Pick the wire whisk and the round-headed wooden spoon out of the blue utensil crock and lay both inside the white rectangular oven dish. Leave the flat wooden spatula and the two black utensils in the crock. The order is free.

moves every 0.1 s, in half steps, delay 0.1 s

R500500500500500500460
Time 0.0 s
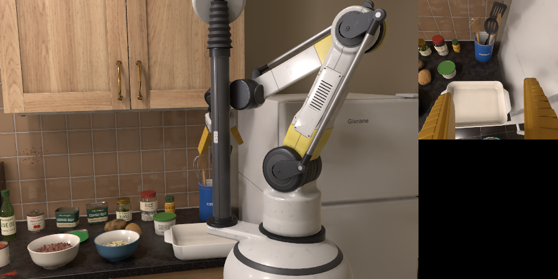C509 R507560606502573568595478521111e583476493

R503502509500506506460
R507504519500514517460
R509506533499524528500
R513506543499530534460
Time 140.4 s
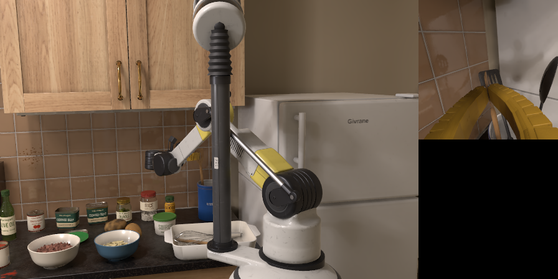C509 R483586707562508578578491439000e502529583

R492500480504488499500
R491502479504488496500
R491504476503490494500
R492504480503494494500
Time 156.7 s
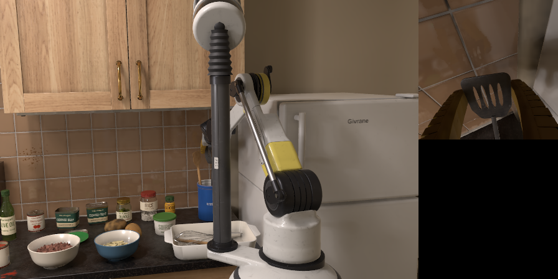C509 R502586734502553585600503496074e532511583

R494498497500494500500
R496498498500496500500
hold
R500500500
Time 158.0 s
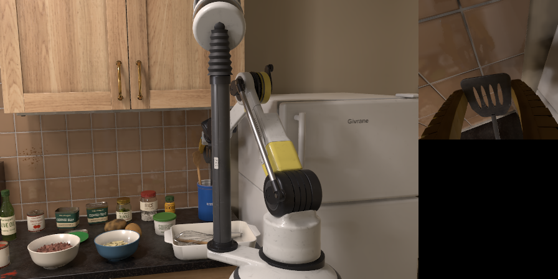C509 R499585733498554584600502502074e532510582

R499504496
R499504496
hold
hold
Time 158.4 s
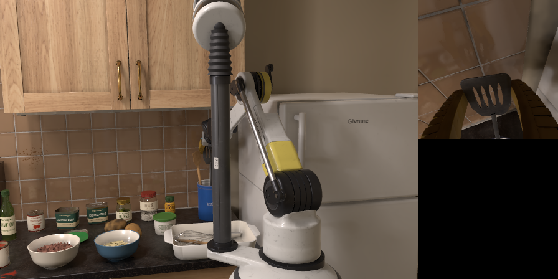C509 R499586732497555584600502502074e532510582

R500500500497500500510
hold
R500500500500500500500
hold
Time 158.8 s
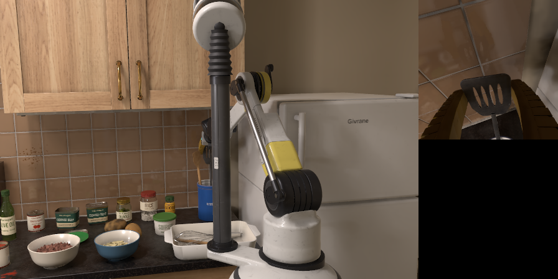C509 R499586733497556583600502502074e532510582

hold
hold
hold
hold
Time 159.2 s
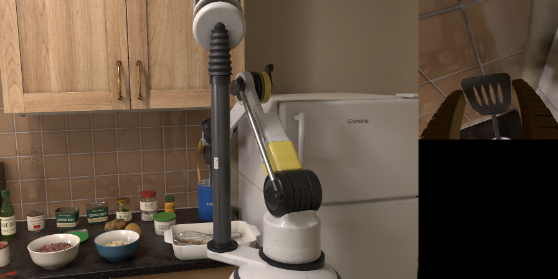C509 R499586732497555583600502502085e532510582

hold
hold
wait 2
R500506508
R500512514499498501500
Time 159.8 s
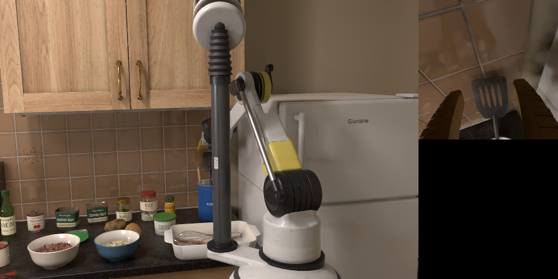C509 R499586732497555583600502502085e532510582

R501516518497498503500
R500516517497498503500
R501518516497498503500
R500520514497498503500
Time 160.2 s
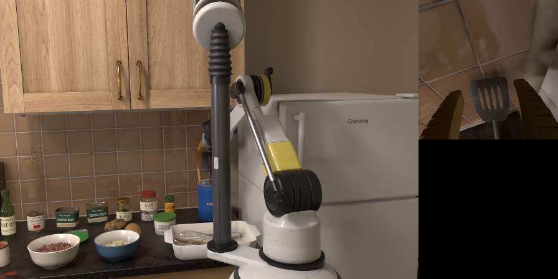C509 R499589736495557582600503503085e532513586

R501520513494498503500
R500520511493500501500
R500522508492500500500
R498522507492498500500
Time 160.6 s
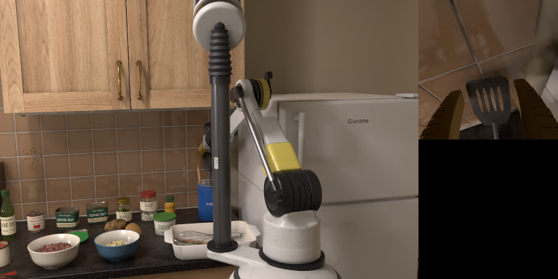C509 R499593738494559580600505504085e532516588

R500520506493498501500
R498518504491498503500
R499516501493500501500
R499512501494500500500
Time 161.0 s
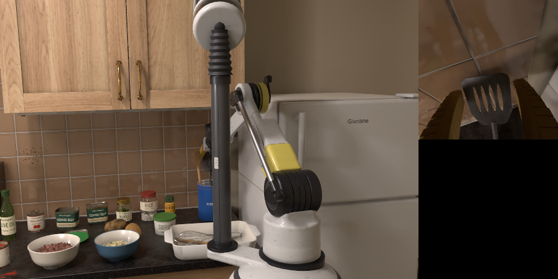C509 R499597740493564577600506505085e532519591

hold
R500502500
hold
R500500500
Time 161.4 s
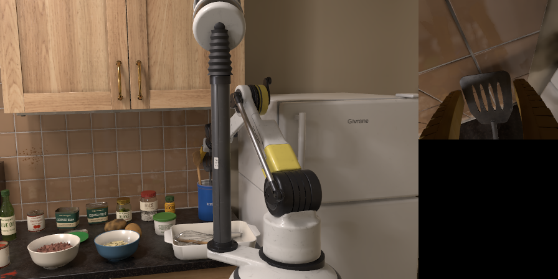C509 R499599740493566575600506505085e532520592

R500500500500500500487
hold
R500500500
hold
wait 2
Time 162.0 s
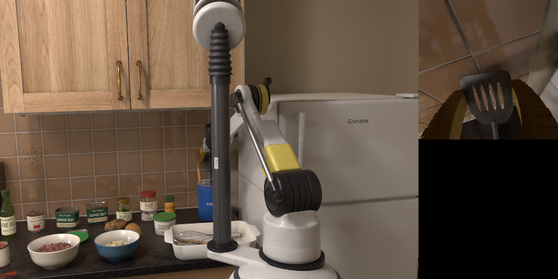C509 R499599740493566575600506505074e532520592

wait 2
R501498501
R503494500
R503492500501502501500
R501492499503502503500
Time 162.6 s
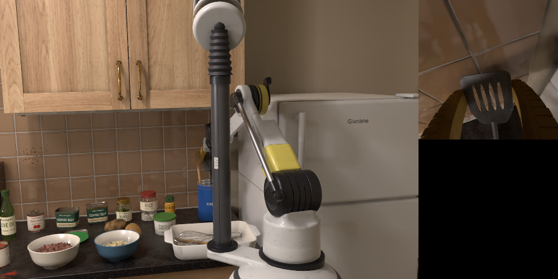C509 R499599740493566575600506505074e532520592

R501492499
R503492500504500502500
R503492500
R501494499
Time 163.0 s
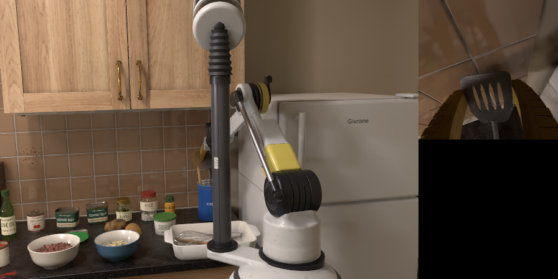C509 R499597740492564576600507504074e532519591

hold
R500498500501500501500
hold
hold
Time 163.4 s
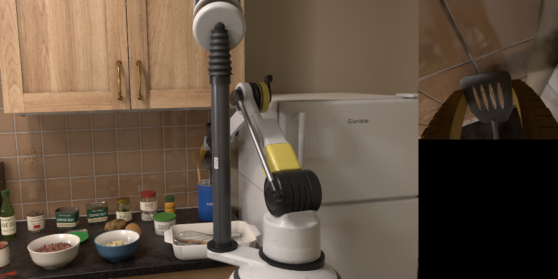C509 R500596740492563577600508504074e532518590

R500496500501500499500
R500492500504500499500
R499490499506500497500
R497488497506500497500
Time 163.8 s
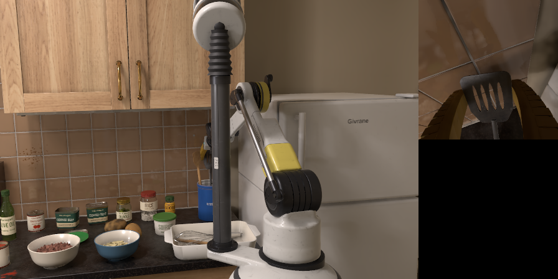C509 R500595740492562578600507504074e533517590

R497488497506500497500
R497488497506500497500
R497486497506500497500
R497486494506500497500
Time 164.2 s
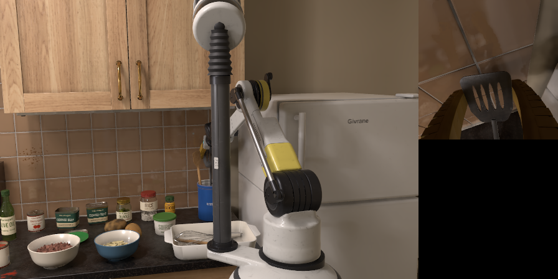C509 R499593739493558581600505504074e532516588

R499486493506500497500
R500484492506500497500
R502484490504500499500
R502486487504500499500
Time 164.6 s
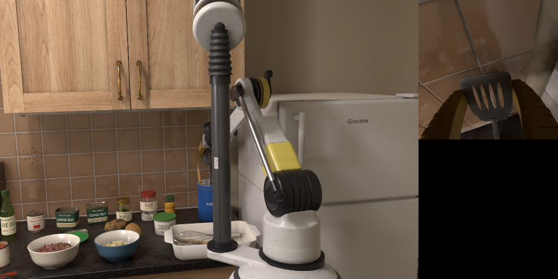C509 R499590738494556583600503505074e532514587

R502488487503500500500
R500490489
hold
R500498497
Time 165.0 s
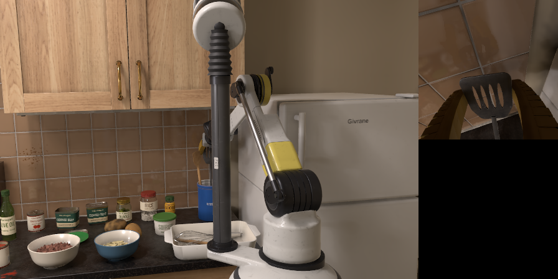C509 R499587735494554584600503505074e532511584

hold
hold
R502496496499502501500
R502494490497502500500
R502492487497502500500
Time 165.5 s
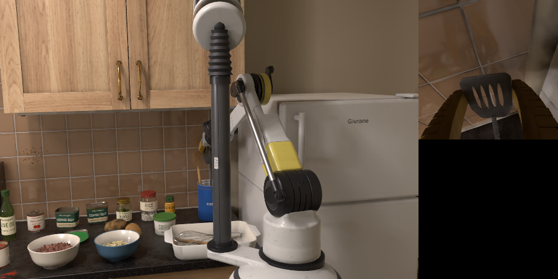C509 R499587735495554584600503504074e533511583

R502492487497502500500
R502494487497502500500
R502496487497500500500
R500498492497500500500
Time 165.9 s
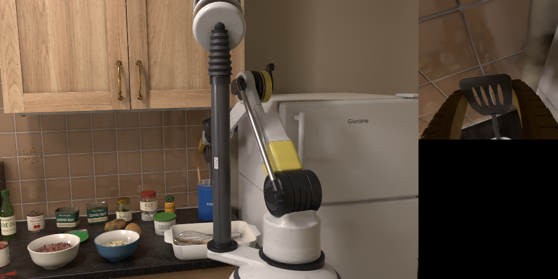C509 R500585732496556583600503503074e533509581

hold
hold
hold
R500498497503500500500
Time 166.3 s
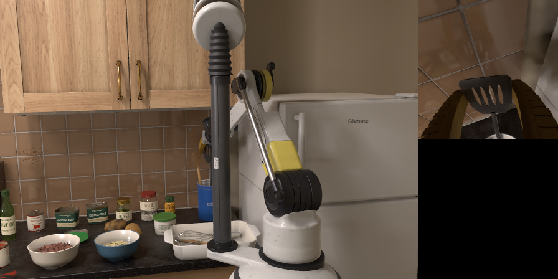C509 R500585731496557582600503503074e533508581

hold
R499498499503500500500
R499500499
R500500497503500500500
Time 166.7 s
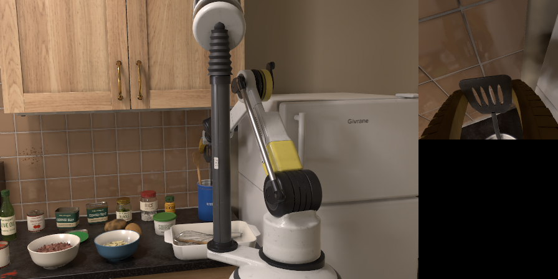C509 R500585731496556583600504503074e533508580

R500502497
hold
R500504500
R500502500
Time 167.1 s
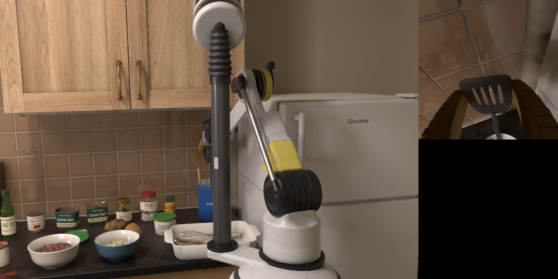C509 R500585730496554584600503503074e533508580

R500500500
hold
hold
R499500499503498500500
hold
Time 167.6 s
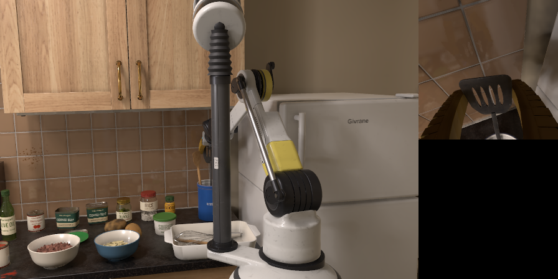C509 R499586730496554584600503503074e533508580

R500500497501500499500
R499500496501500499500
hold
hold
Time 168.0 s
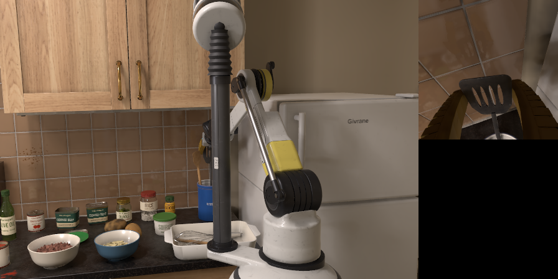C509 R499586729495553585600503504074e533508580

hold
R500502500
R500504500
hold
hold
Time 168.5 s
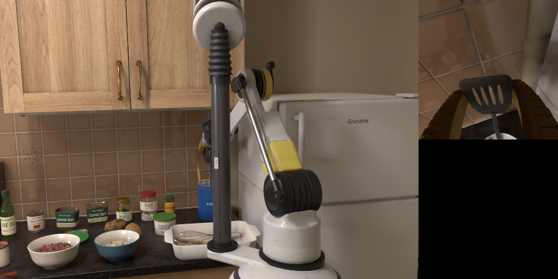C509 R499586729495553585600503504074e533508580

R499504501500500500510
R500502500
hold
hold
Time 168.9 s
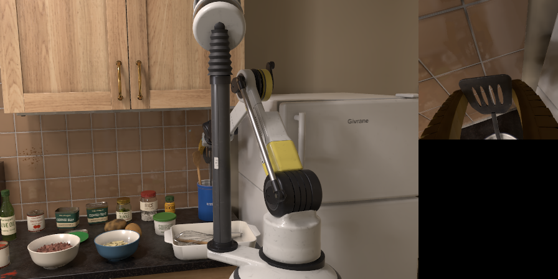C509 R499586730495553585600503504074e533508580

hold
R500500500500500500495
hold
hold
hold
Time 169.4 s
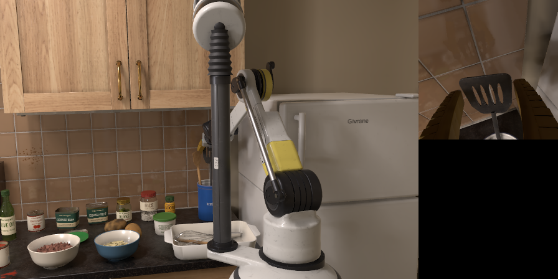C509 R499586729495553585600503504085e533508580

hold
hold
hold
R500500500500500500519
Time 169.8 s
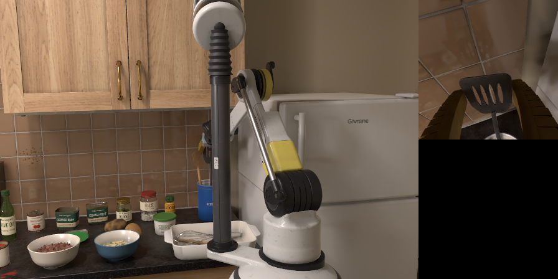C509 R499586729495553585600503504077e533508580

hold
hold
hold
hold
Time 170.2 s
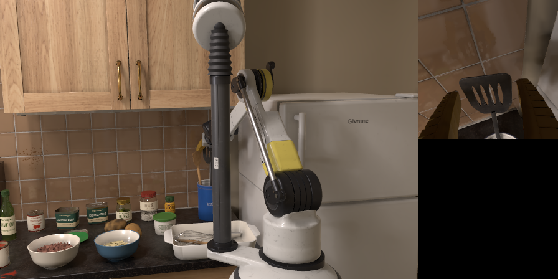C509 R499586729495553585600503504096e533508580

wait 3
R499496501501500499500
R499492501504500499500
R499486501506500497500
R500484500507500499500
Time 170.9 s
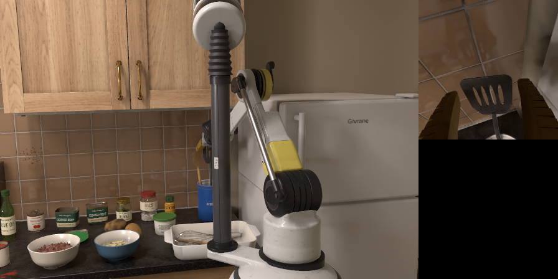C509 R499585730496552585600502504096e533508580

R500480500507502499500
R501478499508502500500
R501476499510504499500
R501476499511506497500
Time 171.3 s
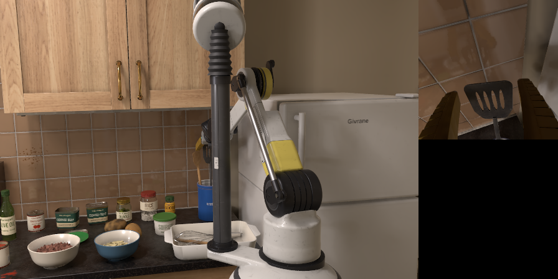C509 R499581730497548588600501503096e533506578

R501474499511508497500
R502470496513508499500
R502468493516510499500
R500468489518510499500
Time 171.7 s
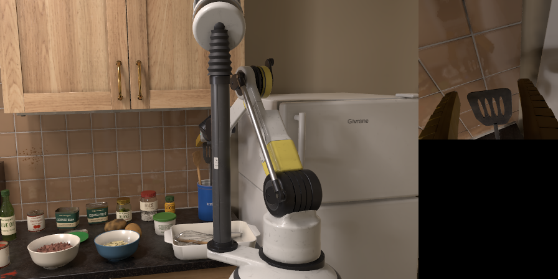C509 R499576729502540591600500498096e532505576

R498470483518510499500
R498470477520508498500
R497474470521504496500
R495478463521502496500
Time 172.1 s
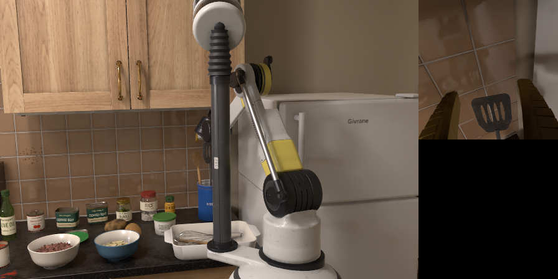C509 R499569726508528596600499492096e530503573

R494484456518498496500
R493488449516496496500
R493492443514494498500
R493494440511492497500
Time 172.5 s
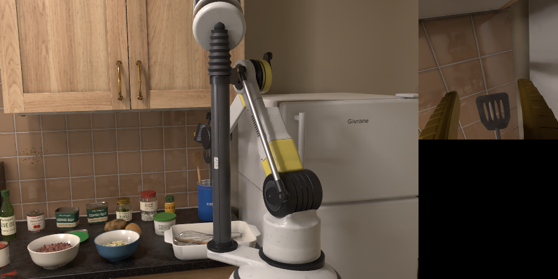C509 R498565716507515599600498493096e530500569

R495496436507492499500
R498494431
R499492429496500501500
R500492428489504503500
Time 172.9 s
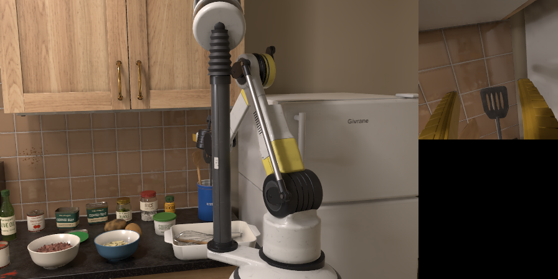C509 R497564703503509600600497498096e532496562

R502496424483508505500
R502502418479510507500
R499512412477508505500
R498522408479504504500
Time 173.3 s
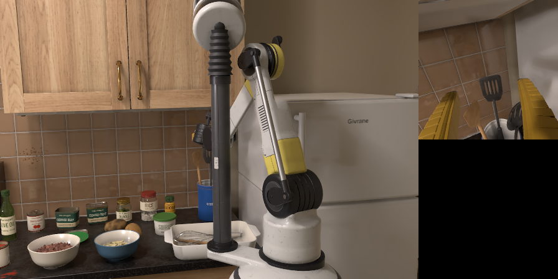C509 R497563687507520598600500493096e536490548

R495532402479496501500
R494538398477492499500
R498536397472492499500
R501532394466496499500
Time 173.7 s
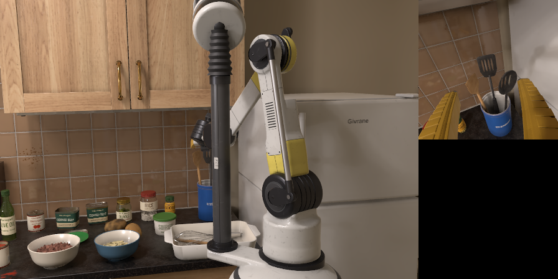C509 R496569667505534594600500494096e542486535

R504530397465496501500
R502532404466496502500
R502534415470496501500
R502532429477496499500
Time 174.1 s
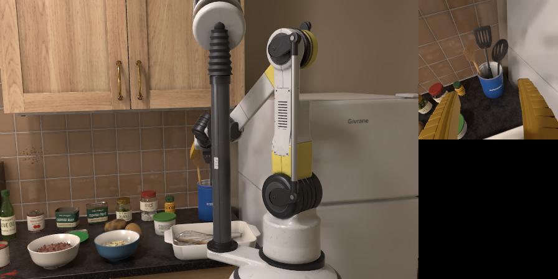C509 R496577643502557582600500498096e554484518

R500528442482494498500
R501520455484496501500
R499510476490498501500
R499504493
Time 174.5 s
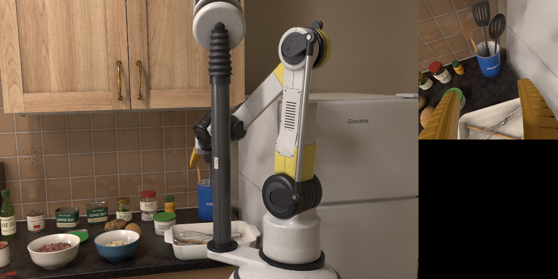C509 R496581632500565576600500501096e558485514

hold
hold
R512504522500498500508
R521508549
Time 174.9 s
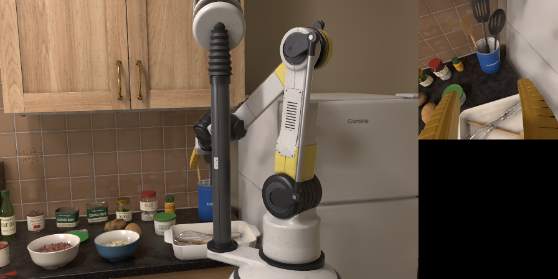C509 R496582631499567575600500501096e558485514

R528508573501496501500
R532508586503494503500
R534506591504494504500
R531504597507494504500
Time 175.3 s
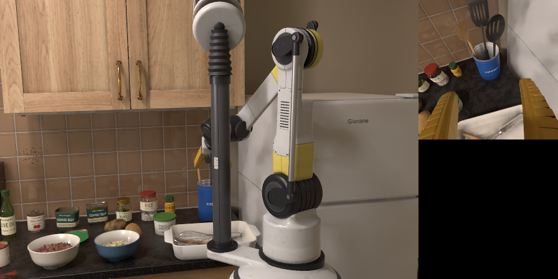C509 R502584644496566575600501504104e553484519

R526500597508494503500
R526498597511496503500
R522498590511496503500
R516500581510496504500
